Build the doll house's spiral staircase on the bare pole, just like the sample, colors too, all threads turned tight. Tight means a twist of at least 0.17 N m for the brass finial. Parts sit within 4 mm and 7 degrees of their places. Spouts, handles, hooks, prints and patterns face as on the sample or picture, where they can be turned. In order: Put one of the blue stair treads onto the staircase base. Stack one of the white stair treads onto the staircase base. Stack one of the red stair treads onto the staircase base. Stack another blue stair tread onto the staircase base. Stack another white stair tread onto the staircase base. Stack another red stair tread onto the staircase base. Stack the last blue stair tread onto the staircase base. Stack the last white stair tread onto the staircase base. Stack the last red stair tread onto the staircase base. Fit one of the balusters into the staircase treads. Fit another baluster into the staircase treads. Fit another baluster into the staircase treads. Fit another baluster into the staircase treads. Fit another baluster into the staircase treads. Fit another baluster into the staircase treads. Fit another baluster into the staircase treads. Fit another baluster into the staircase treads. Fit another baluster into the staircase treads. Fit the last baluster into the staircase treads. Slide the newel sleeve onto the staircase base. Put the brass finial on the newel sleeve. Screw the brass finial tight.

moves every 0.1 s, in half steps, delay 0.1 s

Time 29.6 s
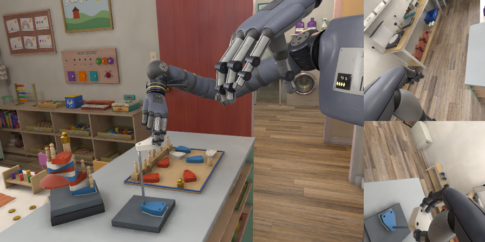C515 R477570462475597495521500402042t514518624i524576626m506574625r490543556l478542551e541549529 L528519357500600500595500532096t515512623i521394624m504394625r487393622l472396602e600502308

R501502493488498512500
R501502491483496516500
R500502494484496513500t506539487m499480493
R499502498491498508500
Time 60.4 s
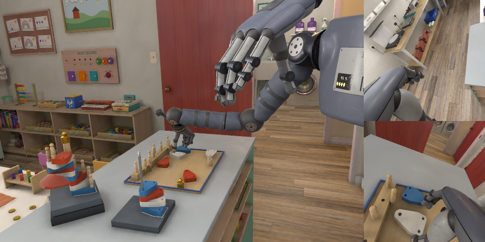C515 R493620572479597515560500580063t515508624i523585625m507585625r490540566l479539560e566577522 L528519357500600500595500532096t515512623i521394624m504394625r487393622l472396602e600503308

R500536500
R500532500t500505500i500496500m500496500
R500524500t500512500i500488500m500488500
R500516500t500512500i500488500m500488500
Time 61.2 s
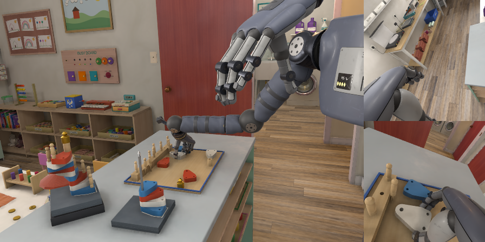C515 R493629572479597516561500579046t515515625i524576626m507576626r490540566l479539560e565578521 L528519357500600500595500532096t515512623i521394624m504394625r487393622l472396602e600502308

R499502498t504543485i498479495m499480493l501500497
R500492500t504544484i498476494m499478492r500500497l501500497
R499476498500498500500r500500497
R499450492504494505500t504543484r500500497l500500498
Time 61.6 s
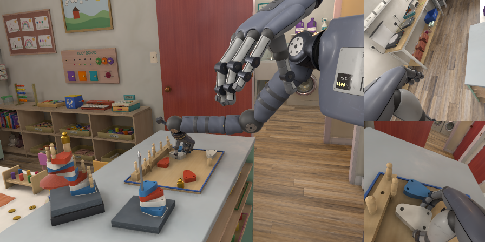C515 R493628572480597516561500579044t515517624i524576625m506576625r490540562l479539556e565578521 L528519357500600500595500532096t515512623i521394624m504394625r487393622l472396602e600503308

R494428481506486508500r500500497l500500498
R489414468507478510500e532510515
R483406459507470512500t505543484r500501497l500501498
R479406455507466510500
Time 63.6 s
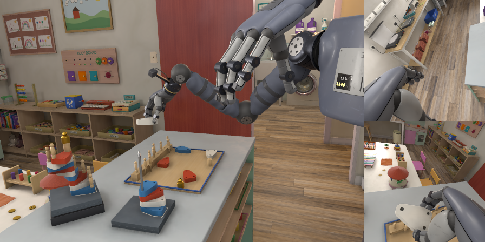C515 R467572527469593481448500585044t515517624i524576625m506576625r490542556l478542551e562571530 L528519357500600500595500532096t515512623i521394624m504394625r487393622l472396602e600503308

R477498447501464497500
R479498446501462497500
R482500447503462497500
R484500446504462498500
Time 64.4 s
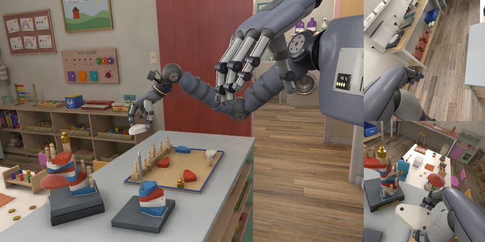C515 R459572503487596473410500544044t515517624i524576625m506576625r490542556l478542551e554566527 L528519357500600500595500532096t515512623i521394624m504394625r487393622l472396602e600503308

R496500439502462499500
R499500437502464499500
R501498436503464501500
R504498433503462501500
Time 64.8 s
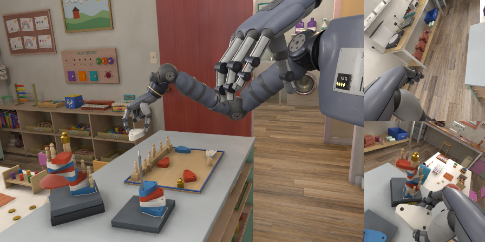C515 R458572488496596473401500514044t515517624i524576625m506576625r490542556l478542551e550565523 L528519357500600500595500532096t515512623i521394624m504394625r487393622l472396602e600503308

R506500432502462499500
R509500435500466500500
R508498442500470500500
R504500459500478500500
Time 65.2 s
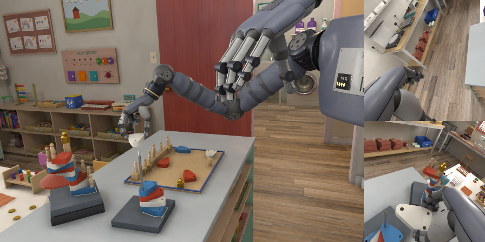C515 R460572474503597474401500488044t515517624i524576625m506576625r490542556l478542551e546564519 L528519357500600500595500532096t515512623i521394624m504394625r487393622l472396602e600503308

R500498478500486500500
R501500491
R499500498498498501500
hold
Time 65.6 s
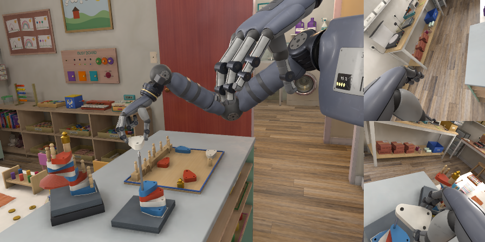C515 R460572469506597475402500478044t515517624i524576625m506576625r490542556l478542551e545563518 L528519357500600500595500532096t515512623i521394624m504394625r487393622l472396602e600503308

R501498502
hold
R504504498499502498500
R506512498499504498500
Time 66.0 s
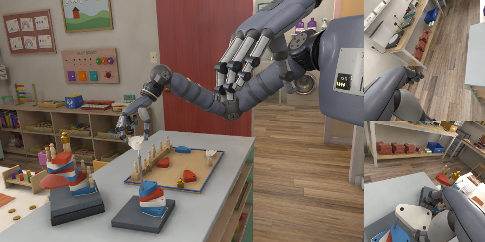C515 R460572469505596474402500478044t515517624i524576625m506576625r490542556l478542551e545563518 L528519357500600500595500532096t515512623i521394624m504394625r487393622l472396602e600503308

R504516498
R503518501
R501520502
R500518500
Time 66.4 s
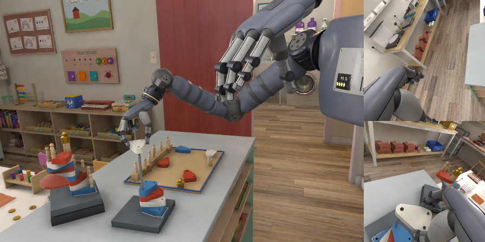C515 R461575469506596474402500480044t515517624i524576625m506576625r490542556l478542551e546565518 L528519357500600500595500532096t515512623i521394624m504394625r487393622l472396602e600503308

R500520500t505543484i497475494m500478493r500501500
R501520502
R501512502
hold
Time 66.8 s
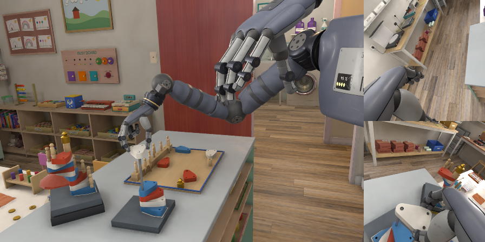C515 R461580469506596474402500480044t516517624i524576626m507575625r490543556l478542551e548567518 L528519357500600500595500532096t515512623i521394624m504394625r487393622l472396602e600503308

hold
R500514500
R500532500
R500558500t504542485i497476494m499480493
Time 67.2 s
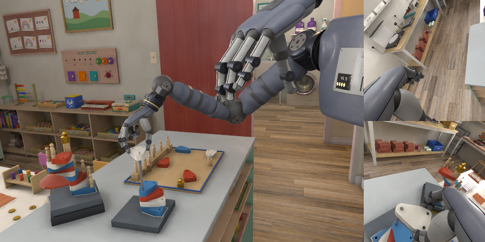C515 R461582469506596474402500480044t516517624i524576626m507575625r490543556l478542551e548567518 L528519357500600500595500532096t515512623i521394624m504394625r487393622l472396602e600503308

R500578500
R500590500
R500588500
R500568500
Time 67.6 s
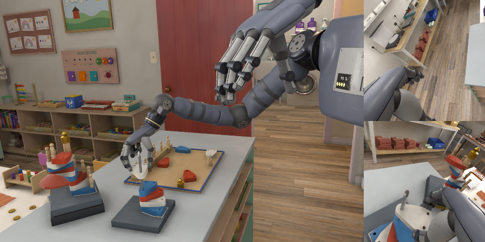C515 R461598469506596474402501480044t516517624i523576626m506575625r490543556l478542551e553571517 L528519357500600500595500532096t515512623i521394624m504394625r487393622l472396602e600503308

R500542500t502533490i499482496m500484495
R500522500t501512498i499494499m500495499
R500510500t500499500i500501500m500501500
Rt500498500i499502500m500502500
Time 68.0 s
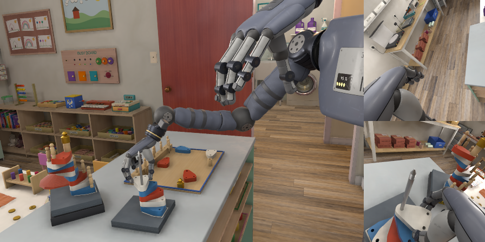C515 R461607469506596474402500480045t516516624i523576626m506576626r490543556l478542551e555574516 L528519357500600500595500532096t515512623i521394624m504394625r487393622l472396602e600503308

Rt500497500i500503500m500503500
Rt500497500i500504500m500504500
Rt500491500i500510500m500510500r500500503l501498502
Rt499494500i501506500m500507500r500499504l501497503
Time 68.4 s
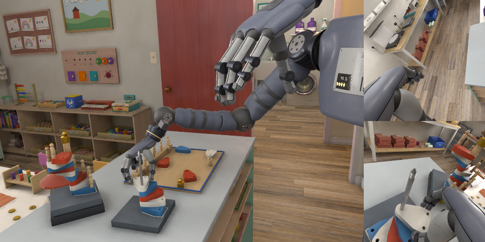C515 R461607469506596474402500480053t516512625i523581626m506580626r490543556l478542551e556574516 L528519357500600500595500532096t515512623i521394624m504394625r487393622l472396602e600503308

Rm500504500r500498507l500499504
Rt499500500l500499503
R500490500t500501500r500500503
R501480502502502499500t500501500r500500502l500500502
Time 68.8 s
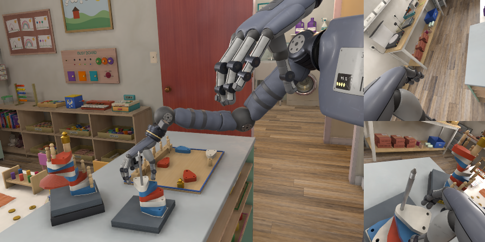C515 R461607469506596474402500480064t515507625i524586626m506586626r490541563l478539555e556574516 L528519357500600500595500532096t515512623i521394624m504394625r487393622l472396602e600503308

R502474510502506499500r500500502l500500502
R503478518501512502500t500495500i500505500m500505500
R506488530503520501500t500487500i500513500m500513500l500500502
R509496542504528500500r500499501
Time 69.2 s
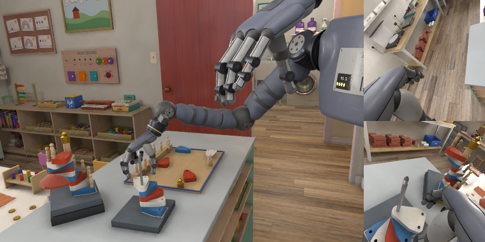C515 R462602472504597474401500486068t515505625i524589626m506589626r490541565l478539557e556574517 L528519357500600500595500532096t515512623i521394624m504394625r487393622l472396602e600503308

R510498548504534500500l501500502
R510500550504536500500
R510500550504536500500
R510500550506536498500
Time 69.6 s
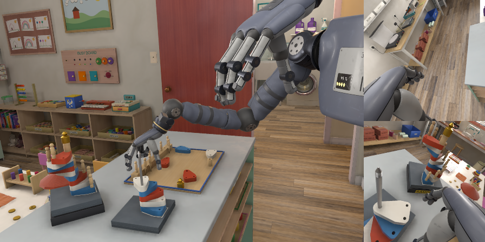C515 R463602482497597477401500511089t515495624i524599626m506599626r490540566l479539559e561576520 L528519357500600500595500532096t515512623i521394624m504394625r487393622l472396602e600503308

R510500550506536498500
R508498551504536498500
R509500553506536498500
R510500550506536498500
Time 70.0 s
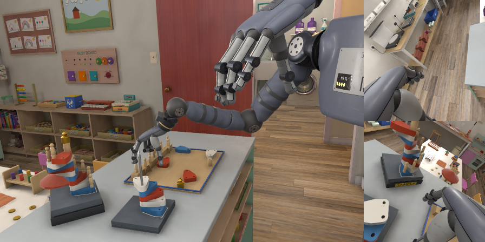C515 R465602494493598482407501538089t515495624i524599626m506599626r490540566l479539560e564577521 L528519357500600500595500532096t515512623i521394624m504394625r487393622l472396602e600503308

R510500550506536498500
R510500550506536498500
R508500551505536496500e498498501
R508500551503536497500e496496502
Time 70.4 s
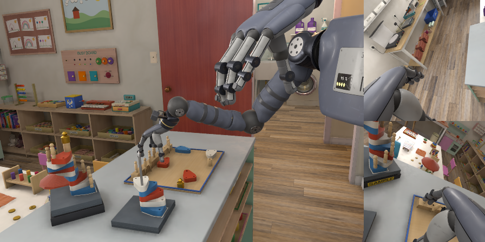C515 R467602505490599488421500561089t515495624i524599626m506599626r490540566l479539560e565578520 L528519357500600500595500532096t515512623i521394624m504394625r487393622l472396602e600503308

R508500551503536497500
R508500551505536496500
R508500549505536496500
R508500549503536497500
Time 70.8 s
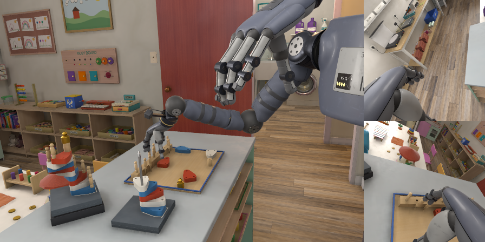C515 R469602516490599493440500580089t515495624i524599626m506599626r490540566l479539560e564578520 L528519357500600500595500532096t515512623i521394624m504394625r487393622l472396602e600502308

R508500551503536497500
R508500551503536497500
R508500551502536495500
R508500551502536495500
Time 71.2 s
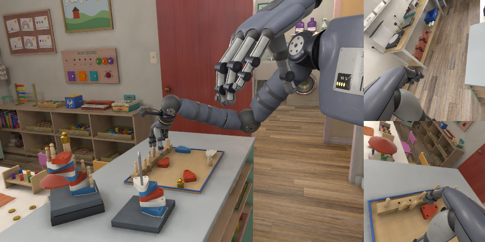C515 R471602527491600496464500593089t515495624i524599626m506599626r490540566l479539560e562577518 L528519357500600500595500532096t515512623i521394624m504394625r487393622l472396602e600502308

R507498551502536495500
R508500551502536495500
R508504551502536495500
R507512553500536496500
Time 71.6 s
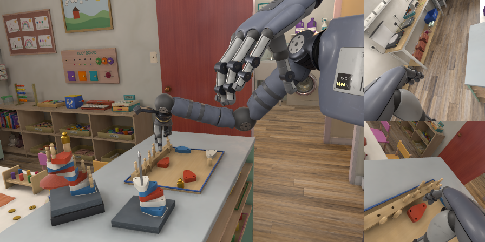C515 R473602538495600499490500600089t515495624i524599626m506599626r490540566l479539560e557574517 L528519357500600500595500532096t515512623i521394624m504394625r487393622l472396602e600502308

R507530553500536496500
R508548551500536496500
R507562547500534496500
R505564542500530496500
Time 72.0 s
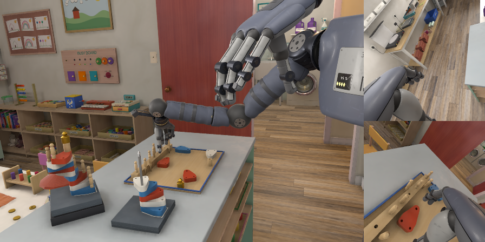C515 R475610549498600500517500599089t515495624i524599626m506599626r490540566l479539560e552571516 L528519357500600500595500532096t515512623i521394624m504394625r487393622l472396602e600502308

R504550531501522497500
R504530520500514500500
R504512509
hold
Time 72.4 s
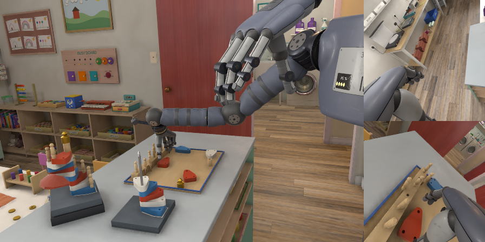C515 R475620555500600500531500595089t515495624i524599626m506599626r490540566l479539560e547567515 L527519357500600500595500532096t515512623i521394624m504394625r487393622l472396602e600502308

R500500500
hold
hold
R499514498
R497530499
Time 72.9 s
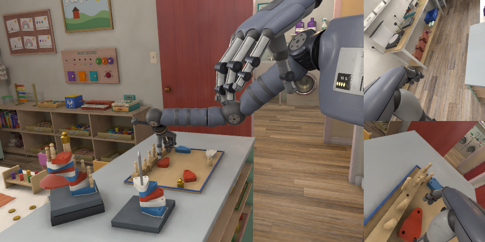C515 R475620555500600500531500595089t515495624i524599626m506599626r490540566l479539560e547567515 L528519357500600500595500532096t515512623i521394624m504394625r487393622l472396602e600502308

R497536499
R499532498t500504500i500497500m500497500
R500524500t500512500i500489500m500489500
R500518500m500489500
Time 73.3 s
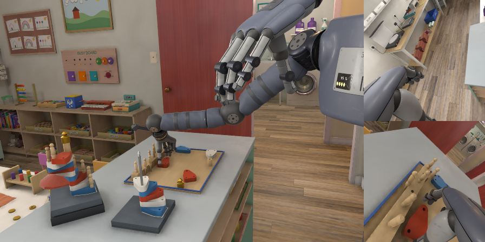C515 R475626555500600500531500595087t515496625i524598626m506598626r490540566l479539560e546566514 L528519357500600500595500532096t515512623i521394624m504394625r487393622l472396602e600502308

Rt500506500i500495500m500495500
R502504499i500502500m500500499
Rt500511501i499499500m500497499r500500497l500500498
Rt500517501i499495501m500493500
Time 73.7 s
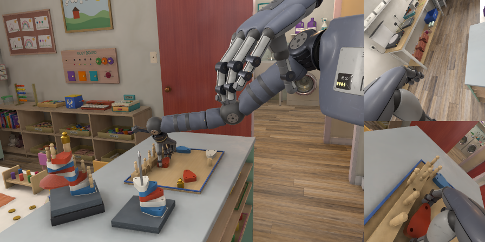C515 R475628555500600500531500595075t515502624i524591626m506592625r490540566l479539560e545566513 L528519357500600500595500532096t515512623i521394624m504394625r487393622l472396602e600502308

R501500502i499493501m500492500r500500497l501500497
R501490502t501517499i499491500m500489499r500500497
R501478502t501517499m500489499r500500497l501501497
R503458501500494500500r500500497
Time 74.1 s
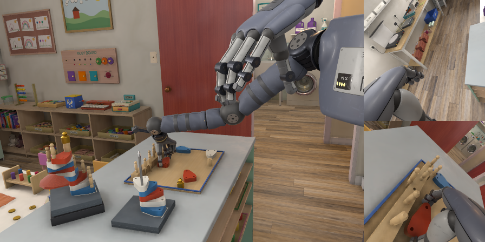C515 R475628555500600500531500595073t515504625i524591626m506592625r490540562l479539557e546566513 L528519357500600500595500532096t515512623i521394624m504394625r487393622l472396602e600502308

R503444501500486500500r500500497l500500498
R505452502500478500500r500500497l500500498e532516530
R508468503500470500500
R510486504499466498500
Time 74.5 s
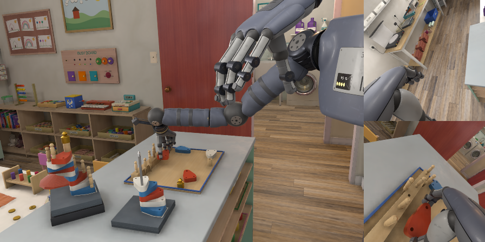C515 R476618555500600500522500598073t515503624i524590625m506592625r491540559l479540554e550569517 L528519357500600500595500532096t515512623i521394624m504394625r487393622l472396602e600503308

R510496502500464500500t500518500m500491500r499501499l500501498
R510500502500462500500
R510498502500462500500
R510498502500462500500r500501499l500501499
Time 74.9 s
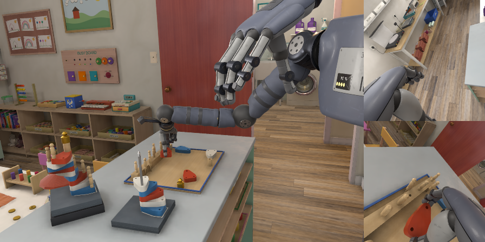C515 R478617556500600500492500600073t515503625i524590625m506592625r490541557l479541551e562574525 L527519357500600500595500532096t515512623i521394624m504394625r487393622l472396602e600503308

R510500502500464500500
R510500504500464500500
R510500504500462500500r500502499
R510500502500462500500
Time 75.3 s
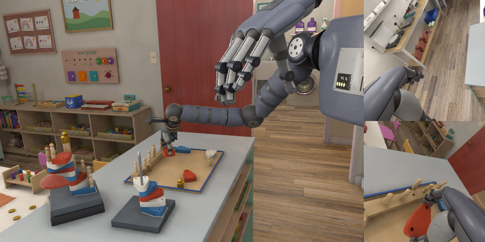C515 R480616556500600500468500595073t515503625i524590625m506592625r490541556l478542551e569575529 L528519357500600500595500532096t515512623i521394624m504394625r487393622l472396602e600503308

R510498502500464500500
R510498502498464501500
R509502505498462501500
R509510505500462500500
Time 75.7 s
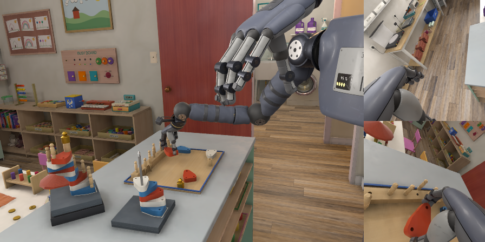C515 R482616557500600500443500582073t515503625i523590625m506592625r490543556l478542551e577574536 L528519357500600500595500532096t515512623i521394624m504394625r487393622l472396602e600503308

R510520502500464500500
R510538502500466500500e529490522
R508550503500470500500
R507544501500478500500
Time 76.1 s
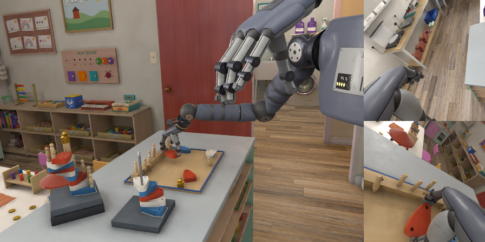C515 R484622558501600501421500562073t515503625i523590625m506592625r490543556l478542551e585572542 L528519357500600500595500532096t515512623i521394624m504394625r487393622l472396602e600503308

R505530502498488501500t500513500i500494500m501493499
R503518501498494501500t500504500i500498500m500498500
R500508500t500499500i500501500m500501500
Rt500498500i500502500m500502500
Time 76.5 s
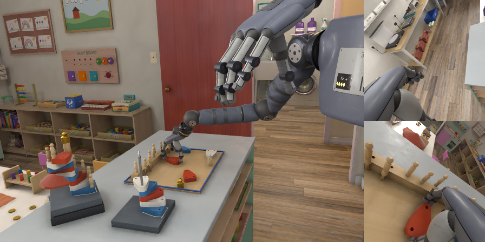C515 R485628558500600500416500555073t515503624i524591625m506592625r490543556l478542551e586572542 L528519357500600500595500532096t515512623i521394624m504394625r487393622l472396602e600503308

R500502500t500497500i500503500m500503500
Rt500496500i500504500m500504500
Rt500495500i500506500m500505500r500498504l500499504
Rt500496500l500499503
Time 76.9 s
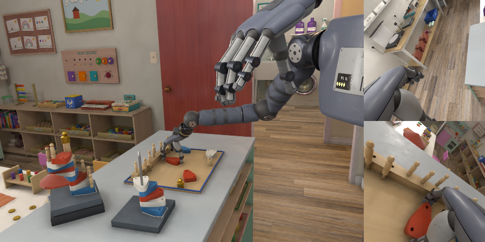C515 R485629558500600500416500554081t515499624i524594625m506595625r490543556l478542551e585572542 L528519357500600500595500532096t515512623i521394624m504394625r487393622l472396602e600503308

Rr500498507l501498506
R500496500l500500503
R502488499500504500500r500500504l500500503
R502476499500510500500r500500502l500500502
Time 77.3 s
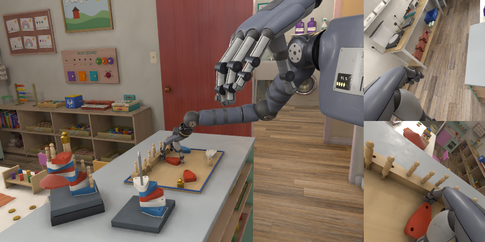C515 R485628558500600500416500555089t515495624i524599625m506599625r490540563l478540556e586572542 L528519357500600500595500532096t515512623i521394624m504394625r487393622l472396602e600503308

R504464498499520503500r500500502
R504458498497528503500t500504500i500496500m500496500r500500502l501499502
R504470498495534504500t500512500i500488500m500488500
R504486498495536504500t500512500i500488500m500488500
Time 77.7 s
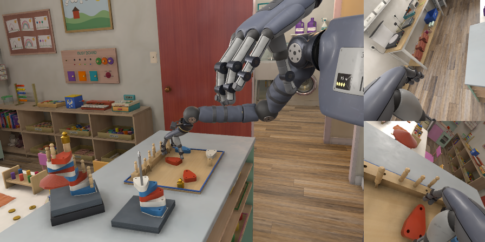C515 R485621558498600498426500568084t515497624i524596625m506597625r490540565l479539559e585574540 L528519357500600500595500532096t515512623i521394624m504394625r487393622l472396602e600503308

R504498498495536504500t500505500i500498500m500498500
R503500497495538504500t501519499i499491500m500491499r500500498l500500499
R506500498498538505500t500504500i500497500m500498500r499500500l500500501
R506500498498536505500t501516499i499490500m500490499r500500498l500500499
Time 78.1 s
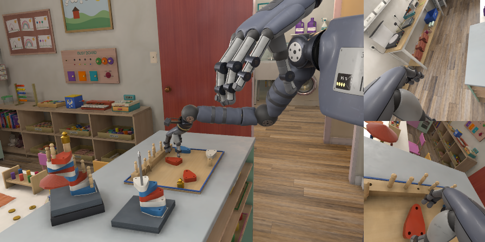C515 R486620557494600496445500583064t515509625i524588626m506588625r490541566l479539559e583577535 L528519357500600500595500532096t515512623i521394624m504394625r487393622l472396602e600503308

R505500496498536505500t499493500i500502500m500501501r500500501l500500501
R506500498498538505500e484510477
R506500498498538505500
R506500498500538504500t500496500m500502500
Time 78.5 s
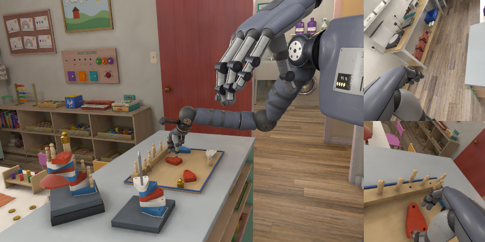C515 R487620557488599497474500596058t515511624i523584626m506584626r490540566l479539560e580581528 L528519357500600500595500532096t515512623i521394624m504394625r487393622l472396602e600503308

R505500496500536506500
R505500496500536506500
R505502496500538504500
R505500496500538506500
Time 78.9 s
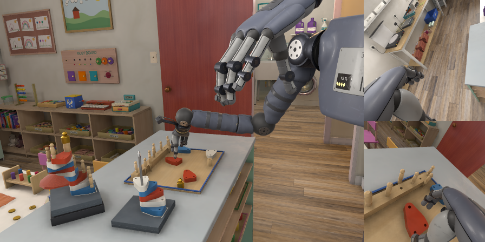C515 R488620556484599500497500600061t515509624i523585626m506586626r490540566l479539560e577582523 L528519357500600500595500532096t515512623i521394624m504394625r487393622l472396602e600503308

R505500496500536506500
R505500496500536506500
R505500496502538506500
R505500496502538506500
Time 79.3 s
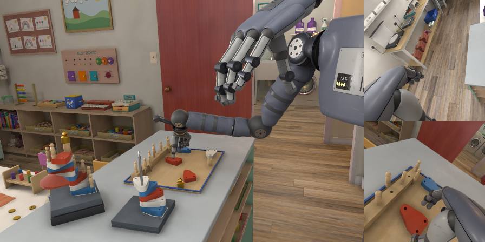C515 R489620556479598506528500596061t515509624i523585626m506586626r490540566l479539560e570583515 L528519357500600500595500532096t515512623i521394624m504394625r487393622l472396602e600503308

R505500496502534506500
R504500498502530504500e477494488
R501500497501522502500
R502500499503514501500
